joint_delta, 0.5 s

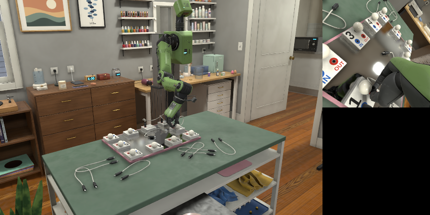R joints 36 31 55 -101 70, 497 -493 888, -20 27 -94, -12 -96 -25, 0, tips 15 36 123, 16 58 125, 7 44 68, -10 41 60. Torso joints 776. Base. Camera 1498 -1439 1415, -73 62 -29, 65 76 -2

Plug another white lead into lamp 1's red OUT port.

R509510538451488501t501510497i502490496m500500495r500501497 B500500500
